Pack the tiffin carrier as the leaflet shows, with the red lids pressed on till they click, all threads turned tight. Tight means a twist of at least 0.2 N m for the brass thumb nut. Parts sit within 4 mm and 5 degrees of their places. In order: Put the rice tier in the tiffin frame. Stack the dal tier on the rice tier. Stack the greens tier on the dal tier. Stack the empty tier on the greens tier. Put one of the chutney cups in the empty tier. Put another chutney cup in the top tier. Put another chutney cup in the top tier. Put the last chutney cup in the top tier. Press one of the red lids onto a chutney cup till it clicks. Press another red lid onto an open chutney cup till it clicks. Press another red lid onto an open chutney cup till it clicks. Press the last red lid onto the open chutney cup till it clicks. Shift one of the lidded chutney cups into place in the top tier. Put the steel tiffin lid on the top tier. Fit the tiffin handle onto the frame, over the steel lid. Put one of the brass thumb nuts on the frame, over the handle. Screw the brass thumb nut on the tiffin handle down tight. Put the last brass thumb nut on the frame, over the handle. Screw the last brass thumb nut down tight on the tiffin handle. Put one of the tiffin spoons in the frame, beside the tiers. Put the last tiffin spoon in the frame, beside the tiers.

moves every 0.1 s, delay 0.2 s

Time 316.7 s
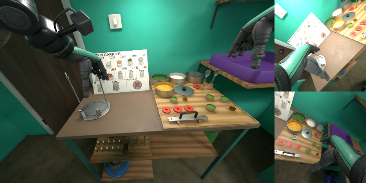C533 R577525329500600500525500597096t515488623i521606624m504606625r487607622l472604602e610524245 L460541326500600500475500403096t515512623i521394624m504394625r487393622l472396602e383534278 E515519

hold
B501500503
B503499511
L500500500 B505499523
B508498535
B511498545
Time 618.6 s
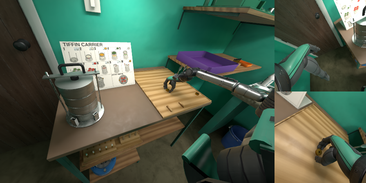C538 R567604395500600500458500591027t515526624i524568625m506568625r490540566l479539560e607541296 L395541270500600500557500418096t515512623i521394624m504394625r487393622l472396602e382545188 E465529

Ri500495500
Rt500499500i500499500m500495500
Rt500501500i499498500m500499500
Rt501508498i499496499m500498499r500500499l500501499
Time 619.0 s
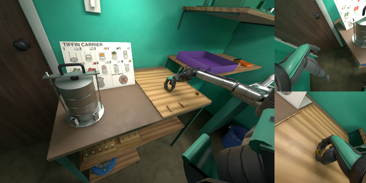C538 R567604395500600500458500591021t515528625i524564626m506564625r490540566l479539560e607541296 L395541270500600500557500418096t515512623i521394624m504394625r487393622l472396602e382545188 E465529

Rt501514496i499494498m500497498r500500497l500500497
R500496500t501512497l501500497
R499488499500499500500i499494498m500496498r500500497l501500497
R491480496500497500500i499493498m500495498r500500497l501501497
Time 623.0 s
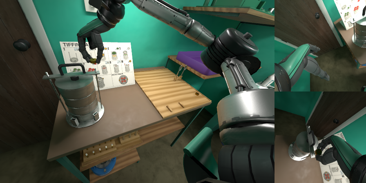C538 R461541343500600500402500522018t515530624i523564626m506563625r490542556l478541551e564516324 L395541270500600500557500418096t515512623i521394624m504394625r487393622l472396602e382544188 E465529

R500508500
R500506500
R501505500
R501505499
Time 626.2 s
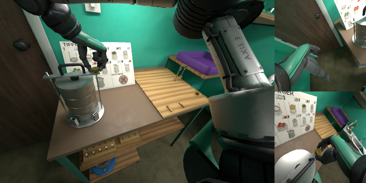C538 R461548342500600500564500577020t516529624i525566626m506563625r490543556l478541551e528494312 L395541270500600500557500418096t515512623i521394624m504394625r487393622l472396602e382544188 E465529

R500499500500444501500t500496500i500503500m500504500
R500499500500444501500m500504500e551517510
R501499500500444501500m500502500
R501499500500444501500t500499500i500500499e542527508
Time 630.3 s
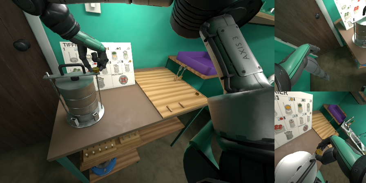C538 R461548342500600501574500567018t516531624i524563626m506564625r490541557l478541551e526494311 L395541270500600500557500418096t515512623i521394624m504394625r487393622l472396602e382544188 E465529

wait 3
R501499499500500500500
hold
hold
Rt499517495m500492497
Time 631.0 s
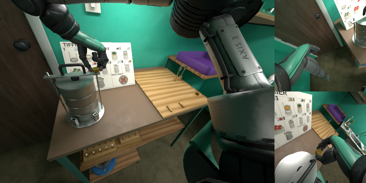C538 R461548342500600502574499567018t516530624i524562626m506564625r490543556l478542551e526494311 L395541270500600500557500418096t515512623i521394624m504394625r487393622l472396602e382544188 E465529

Rt499515495i499492497
R501500499498495500500t500507498i499496499m500497499
R501501498498489500500t501500500i500501500m499500500
R501501498499474500500t500499500m500501500
R501501499499456500500t500498500i500502500m500502500e538497507
R502500499499446501500t499498500i500502500m500503500
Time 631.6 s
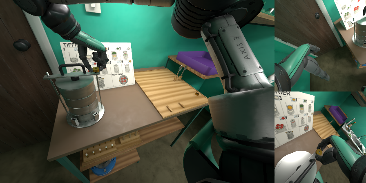C538 R461548342500600501569500572019t516529624i524563626m506564625r490543556l478542551e527494312 L395541270500600500557500418096t515512623i521394624m504394625r487393622l472396602e382544188 E465529

R502499499499443501500t499497500i500503500m500504500e554508510
R501499499500443501500m500502500
R500499499500444501500m500501500e549522509
R500499500500444501500i500503500r500499502l500499501
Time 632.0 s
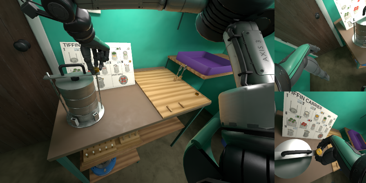C538 R461548342500600499494501600026t516526624i524567626m506568625r490543556l478542551e551497317 L395541270500600500557500418096t515512623i521394624m504394625r487393622l472396602e382544188 E465529

R500499500500443501500i500502500e536529508
R501499501500445502500
R501498502499448502500r500499502l500500501
R500499502499460502500t499500500r500498503l501498503
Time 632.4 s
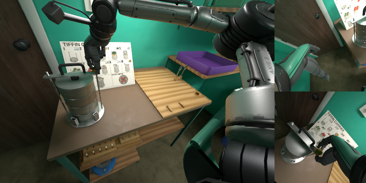C538 R461548342501600500429501571029t516525624i524569626m506569625r490542557l478541552e564505319 L395541270500600500557500418096t515512623i521394624m504394625r487393622l472396602e382544188 E465529

R499499502500480502500i500499499r500499506l501499505
hold
Rr500500504l500500502
Rl500500502
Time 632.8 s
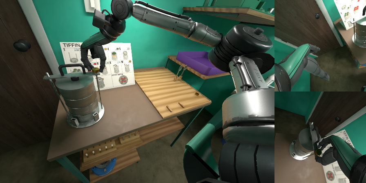C538 R461548343500600500402500522029t515525624i524569626m506569625r490540561l479539555e567514322 L395541270500600500557500418096t515512623i521394624m504394625r487393622l472396602e382544187 E465529

Rr500500502
Rt500503500i500498500m500497500l501499503
R500500499499501499500t500505500i500496500m500495500
R501499498500503499500t500505500m500495500
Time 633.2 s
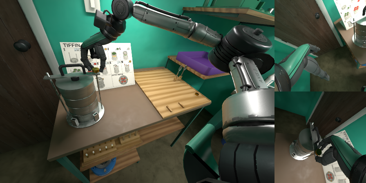C538 R461548343499600500402499522028t515525624i524569625m506568625r490540565l478540558e567514322 L395541270500600500557500418096t515512623i521394624m504394625r487393622l472396602e382544188 E465529

R501499499500506500500t500505500i500496500m500495500
R500500499500512500500t500504500i499500500m500500499
R500500499500528499500t500503499i499498499m500497498
R500501499500544499500t502510497i499495499m500494497r500500498l500501498
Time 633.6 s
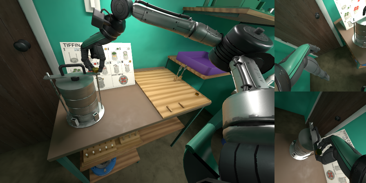C538 R461548342500600500404500528021t515529625i524565625m506565626r490540566l479539560e567513322 L395541270500600500557500418096t515512623i521394624m504394625r487393622l472396602e382544188 E465529

R500500499500553500500t503516495i499491498m500490497r500500497l500500497e482474493
R499500499500556499500t503517495i499490498m500490497l501500497
R499500499501556499500t503517495i498490497m500490497r500500497l501500497e459471492
R499500499501556499500r500500497
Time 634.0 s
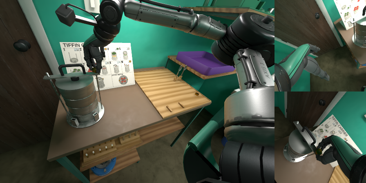C538 R461548342500600499433501574019t514531624i524565625m506565625r490541564l479539558e563506320 L395541270500600500557500418096t515512623i521394624m504394625r487393622l472396602e382544188 E465529

R499500499500556498500l500500497e448479489
R499500500500557498500t503518494r500500497l500500498
R499500500500557498500
R500500499500554499500r500501497l500501498e451498488
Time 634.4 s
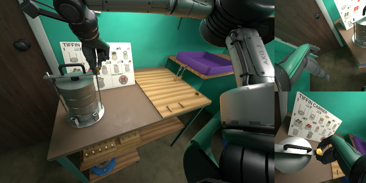C538 R461548342499600499509501600018t514531624i524564625m506563625r490540561l479539555e545495316 L395541270500600500557500418096t515512623i521394624m504394625r487393622l472396602e382544188 E465529

R500500499500535499500
R500500499500513499500
Rt504518494r499501498l500501499
R500500500500500500500
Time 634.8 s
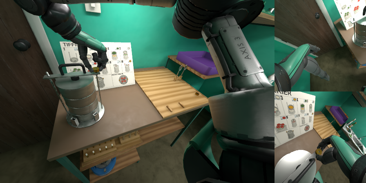C538 R461548342500600500572500569018t514531624i523565625m506563625r490541558l479540553e527494312 L395541270500600500557500418096t515512623i521394624m504394625r487393622l472396602e382544188 E465529

R500500500
Rt502514496i499493498m499493498r500501499
R500500500500495500500t501505498i500497499m500497499r500501500
R500500500500488500500t500499500i500501500m500501500r500500501
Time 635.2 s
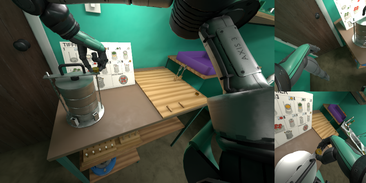C538 R461548342500600500574500568018t515531624i523565625m506563625r490542556l478541552e526494312 L395541270500600500557500418096t515512623i521394624m504394625r487393622l472396602e382544188 E465529

R501500500499471501500t500499500i500501500e525494503
R501500500499454501500t500498500i500502500m500502500r500499500
R501500499500446501500t500498500i500502500m500502500
R501500499500444501500t500497500i500503500m500504500e552510510
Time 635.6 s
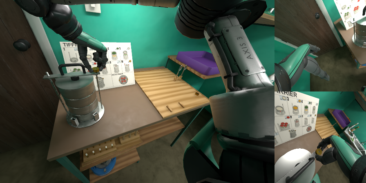C538 R461548342500600500557500582021t516529624i524566625m506564626r490542557l478541552e531493313 L395541270500600500557500418096t515512623i521394624m504394625r487393622l472396602e382544188 E465529

R501499500500444501500i500502500
R501499500500444501500t500498500i499500500m500503500r500500501l500499501e549523509
R501500500500445501500t500498500i500499500m500501500r500500503l500500503
R501499500500445501500r500499504l500499503
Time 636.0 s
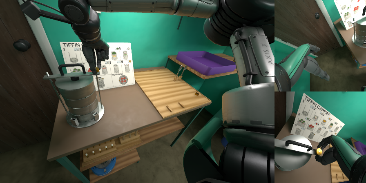C538 R461548342500600499479501598027t516527624i524569625m506568626r490541557l478541552e552497317 L395541270500600500557500418096t515512623i521394624m504394625r487393622l472396602e382544188 E465529

R501499501499446501500l501498504e521527507
R500499502499449501500r500499505l501499505
R500499501499464502500
Rr500501503
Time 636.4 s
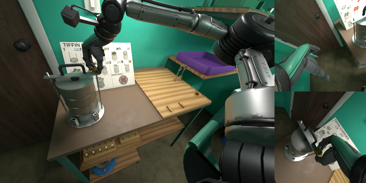C538 R461548342501600500414501551029t515525624i524568625m506569626r490540560l478539555e566509320 L395541270500600500557500418096t515512623i521394624m504394625r487393622l472396602e382544188 E465529

R500500500500497501500r500500502
Rr500500502l500500501
Rt500501500i500499500m500498500
R501500500499501499500t500505500i500495500m500494500
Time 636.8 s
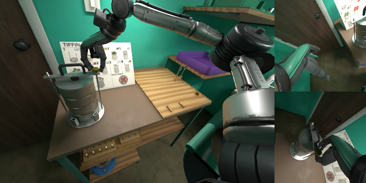C538 R461548342499600500402499522029t515525624i524568625m506569626r490541565l479539559e567513322 L395541270500600500557500418096t515512623i521394624m504394625r487393622l472396602e382544188 E465529

R501500501499502499500
R500500500500505500500i500495500m500494499
R500500500500509500500t500504500i500500499m500500499
R501500499500523499500t500504499i499498499m500496498
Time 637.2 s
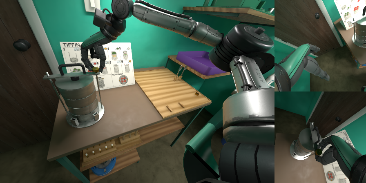C538 R461548342500600500403500523022t515528624i524565626m506566626r490540566l479539560e567513322 L395541270500600500557500418096t515512623i521394624m504394625r487393622l472396602e382544188 E465529

R501500499500540499500t501511497i499495498m500493497r500500497l500500498
R500500499500551499500t502516495i498490498m500488496l501500497
R500500499500555499500t502516495r500500497e473471493
R500500500501556499500r500500497l501501497
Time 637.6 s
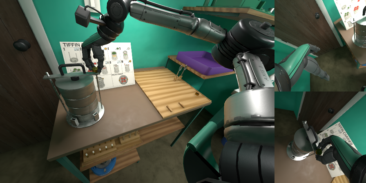C538 R461548342500600499416500554020t515531624i524565625m506566626r490540566l479539559e566509320 L395541270500600500557500418096t515512623i521394624m504394625r487393622l472396602e382544188 E465529

R500500500501557499500m499489496r500500497e454473491
R500500500500557499500i499491497l500500498
R500500500500556499500r500500497l500500498e447486490
R500500500500556499500
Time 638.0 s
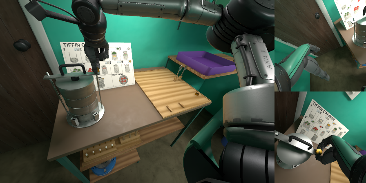C538 R461548342499600500483500598018t516531624i523564625m507564625r490540561l479540555e552498318 L395541270500600500557500418096t515512623i521394624m504394625r487393622l472396602e382544188 E465529

R500500499500556499500m500491497r500501497l500501498e449498489
R500500499500541499500e462498489
R500500499500518499500
Rt501516494i498493498r500501499l500501498
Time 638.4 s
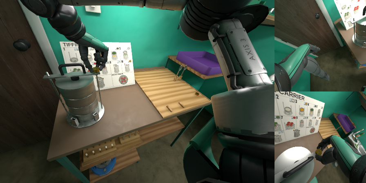C538 R461548342499600500568501574018t516530624i524563625m506564626r490540558l479540553e527494312 L395541270500600500557500418096t515512623i521394624m504394625r487393622l472396602e382544188 E465529

R501500499500500500500
hold
Rt500516495r499501499
R500500499500496500500t500507498i500496499m500496498
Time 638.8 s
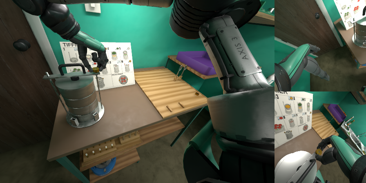C538 R461548342500600500574500567018t516530624i524563625m507564626r490542557l478541551e525494311 L395541270500600500557500418096t515512623i521394624m504394625r487393622l472396602e382544188 E465529

R501500499500490500500t500499500i501500500m500499500r500499500
R501500499499476501500i500501500m500501500r501499501
R501500500499458501500t499498500i500502500m500502500e538496506
R501500500500447501500t499498500i499502500m500503500
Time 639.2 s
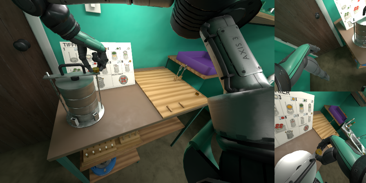C538 R461548342500600500570499572019t517530624i524564625m507565626r490542556l478542551e527494312 L395541270500600500557500418096t515512623i521394624m504394625r487393622l472396602e382544188 E465529

R501499499500444501500t499497500i500503500m500503500e553507510
R501499499500443501500t500498500
R501499500500443502500t500499500e552522510
R501499500500444502500m500501500r499499502l501498502
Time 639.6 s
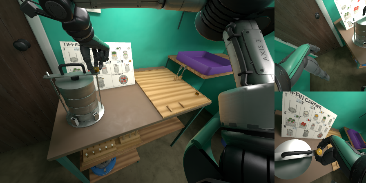C538 R461548342500600499507501600025t516527624i524567625m507567626r491541557l478542551e545494315 L395541270500600500557500418096t515512623i521394624m504394625r487393622l472396602e382544188 E465529

R501498500500444501500t499499501r499499506l500498505
R501499501500445501500l500499504e525528507
R500499502500447502500t499499500m500500499l500499503
R500499502500458502500r500500502l500500502
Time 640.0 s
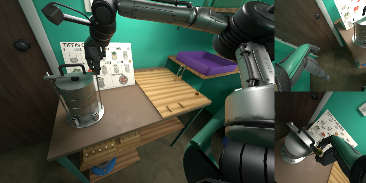C538 R461548342501600500431501572028t516526624i524568625m507569626r490540559l479540553e563505320 L395541270500600500557500418096t515512623i521394624m504394625r487393622l472396602e382544188 E465529

R500499502499478502500r500500502
Rr500500502l500500502
Rr500500502
Rl501500502
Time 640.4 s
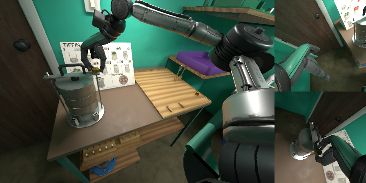C538 R461548342500600500402500522029t515525624i524568625m507569625r490540564l478539556e567513322 L395541270500600500557500418096t515512623i521394624m504394625r487393622l472396602e382544188 E465529

Rr500500501
Rt500501500i500498500m500498500l501500502
R501500499500501500500t500504500i500495500m500496500
R501500499500503500500m500496500
R500500499500506500500t500504500i500499500m500495500
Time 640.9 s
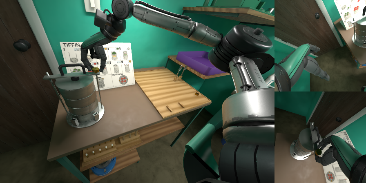C538 R461548342499600499402500522028t515525624i524567625m507568625r490540566l479539559e567514322 L395541270500600500557500418096t515512623i521394624m504394625r487393622l472396602e382544188 E465529

R501500499500511499500t500503500m500501500
R501500499500526499500t500503501
R500500499500543499500t500502499i499496499m500497499
R499500499501552499500t501508497i499492498m499493498r500501498l500500498e482473493
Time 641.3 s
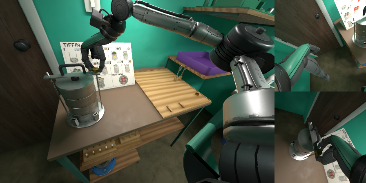C538 R462548342500600499406500535022t515529624i524567626m507567626r490540566l479539560e567511321 L395541270500600500557500418096t515512623i521394624m504394625r487393622l472396602e382544188 E465529

R499500499501555499500t502515495i498489497m499490497r500500497
R499500500500556499500t502516495m499490496l501500497
R500499500500557499500r500500497e453474491
R500499500500557499500m500491497r500500497l501501497
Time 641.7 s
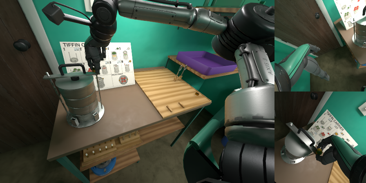C538 R461548342500600500448500585019t515531623i524564625m506566625r490540564l479539558e560503319 L395541270500600500557500418096t515512623i521394624m504394625r487393622l472396602e382544188 E465529

R500499500501556499500t501514496i499492498m500493498e447486489
R500499500500556499500t500515495r500500497l500500498
R500500500500554499500t501516495m500492497l500500498e451498488
R500500499500537499500r500501497l500500498
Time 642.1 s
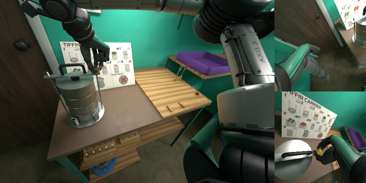C538 R461548342500600500538500593018t516531624i524563625m506565625r490540561l479540555e534494314 L395541270500600500557500418096t515512623i521394624m504394625r487393622l472396602e382544188 E465529

R501499499501515499500l500501498
Rt501514496r500501498l500501498
hold
Rt501514496i499493498m499493497
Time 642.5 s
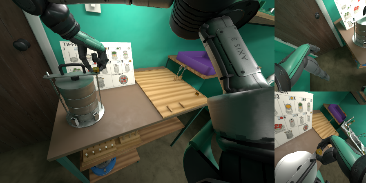C538 R461548342500600500574500567018t515531624i524563625m507565625r490541558l479540553e526494312 L395541270500600500557500418096t515512623i521394624m504394625r487393622l472396602e382544188 E465529

R501499500500495500500t500506498i499497499m500497499
R501500499499488501500t500499500i500501500m500501500r500500501l500500501
R502500499499472501500t500499500e525494503
R502500500500455501500t500498500i500502500m500502500
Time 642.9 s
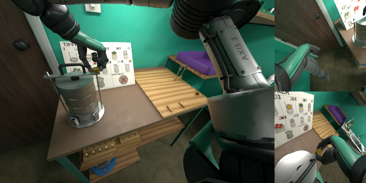C538 R461548342500600500571500571019t515530624i524564625m506565625r490541557l479541552e526494312 L395541270500600500557500418096t515512623i521394624m504394625r487393622l472396602e382544188 E465529

R502500500500446501500t499498500i500502500m500503500
R501499499500444501500t499498500i500503500e553509510
R501499499500444501500
R500499499500443501500i500502500r500500501l500499501e550522509
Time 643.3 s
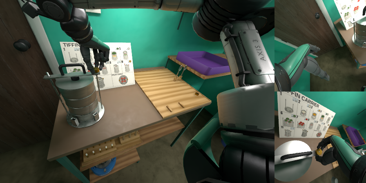C538 R461548342500600499503501600025t515527624i524567626m507568625r490541558l478541553e546495316 L395541270500600500557500418096t515512623i521394624m504394625r487393622l472396602e382544188 E465529

R501499500500443501500t500499500r500499504l501499504
R501498500500444502500t500499500i499500500
R501499501500446502500r500499503l500500503e525527506
R501499501500448502500r500500502l500500502
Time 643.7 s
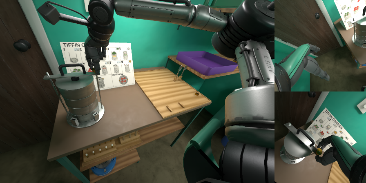C538 R461548342501600500435501576028t515526624i524569626m507569625r491540560l479540555e561503319 L395541270500600500557500418096t515512623i521394624m504394625r487393622l472396602e382544188 E465529

R500499501500461502500r500500502
R500499501499482501500l500500502
Rt500499500r500500502
hold
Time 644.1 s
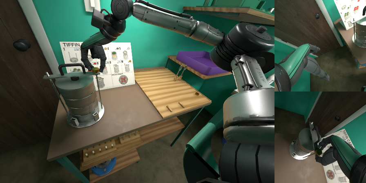C538 R462548342500600500403500523028t515526624i524569626m507569625r491540563l479540557e567512321 L395541270500600500557500418096t515512623i521394624m504394625r487393622l472396602e382544188 E465529

R500500500500500501500r500500502l500499501
hold
Rt500502501i500496500m500496500
R500500500500502500500t500504501i500495500m500495500
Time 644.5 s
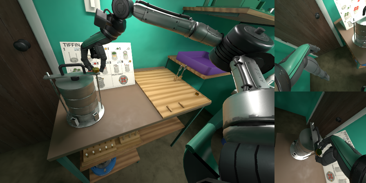C538 R462548342499600500402499521029t515525624i524568626m507569625r491540565l478539559e567513322 L395541270500600500557500418096t515512623i521394624m504394625r487393622l472396602e382544188 E465529

R500500499500503499500t500504500i500494500m500495500
R500500499500506499500t500506500i500500499m500500499
R501500499500514500500t500506499i500501499m500500499
R501500499500530500500t500501499i500497499m500498499
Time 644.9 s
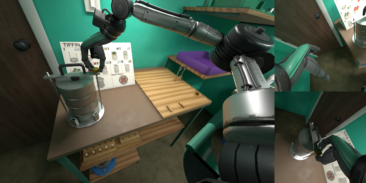C538 R461548342500600500403500525022t515528625i524565626m507566626r491540566l478539559e567513322 L395541270500600500557500418096t515512623i521394624m504394625r487393622l472396602e382544188 E465529

R500500499500545499500t502507498i499492499m500494499r499500499l501500499
R498500499500553499500t503512496i498488497m499490497r500500497l501500497
R499500499500556499500t503517495i498488497m499489496e468470493
R500500500500557499500r500500497
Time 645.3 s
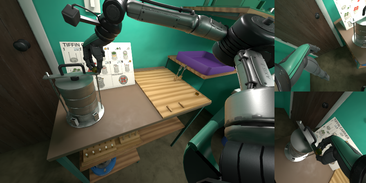C538 R461548342500600499427500568020t514530624i524565626m507566625r490540565l479539559e566508320 L395541270500600500557500418096t515512623i521394624m504394625r487393622l472396602e382544188 E465529

R500500500501557498500r500500497l501501497e451474490
R499500500501556498500m500492497
R499500500500556498500t503515495i498491497m500494498r500500497e446488489
R499500500500556499500t503517495m500493498r500500497l500500498
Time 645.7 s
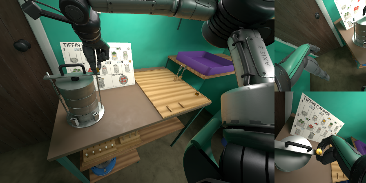C538 R461548342499600500502500600018t514530624i524564625m506563625r490540562l479540555e550497317 L395541270500600500557500418096t515512623i521394624m504394625r487393622l472396602e382544188 E465529

R499500500501552499500t503518494i498490497l500500498e453499489
R500500499500533499500r500501498l500500498
Rl500501498
Rt503515496i499491498m500493497r499501499
